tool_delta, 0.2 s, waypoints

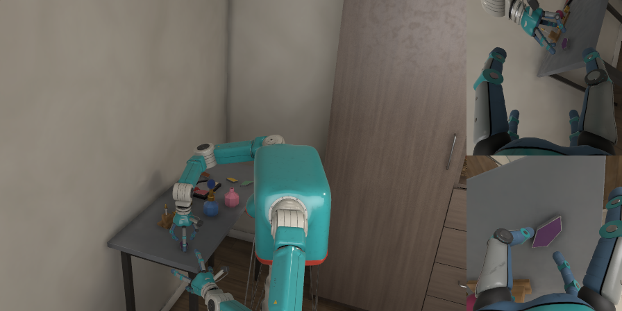R -177 1054 1502, 0 100 1, -99 0 -12, 44, tips 0 -29 124, 96 0 108, 0 28 123, -96 0 108. L -123 1024 1263, -50 7 86, 84 28 46, 126, tips 0 73 123, 73 0 123, 0 -73 123, -73 0 123. Base. Camera 1098, 1 41 91, 100 -2 0

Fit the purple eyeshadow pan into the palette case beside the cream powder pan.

R508502506500500502499t500500500i499500501m500500500r501500500 L500500500500500500500
